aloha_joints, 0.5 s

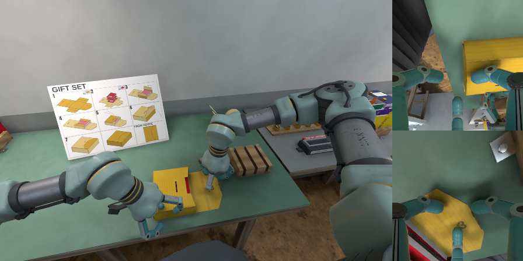R joints 97 50 -118 114 -115 75 25, 443 -249 5, 2 7 -100, -96 -29 -3, 48, tips 0 -32 133, 28 16 133, -28 16 133. L joints 76 21 -87 118 -123 81 85, 363 -59 48, -9 -42 -90, 97 18 -18, 47, tips 0 31 132, 28 -16 133, -28 -16 132. Torso joints 359. Base. Camera 104 -36 556, 72 -31 -62, -40 -92 0
[1.330, 0.372, -1.527, 2.067, -2.150, 1.409, 1.491, 0.33, 0.000, 0.031, 0.132, 0.028, -0.016, 0.133, -0.028, -0.016, 0.132, 1.695, 0.874, -2.056, 1.985, -2.013, 1.315, 0.444, 0.34, 0.000, -0.032, 0.133, 0.028, 0.016, 0.133, -0.028, 0.016, 0.133, 0.359, 0.000, 0.000, 0.000]

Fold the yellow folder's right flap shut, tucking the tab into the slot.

[1.320, 0.372, -1.529, 2.057, -2.141, 1.404, 1.482, 0.34, 0.000, 0.033, 0.135, 0.027, -0.016, 0.132, -0.028, -0.016, 0.132, 1.681, 0.868, -2.056, 1.977, -2.020, 1.306, 0.450, 0.33, 0.000, -0.033, 0.133, 0.027, 0.015, 0.133, -0.028, 0.016, 0.133, 0.359, 0.000, 0.000, 0.000]
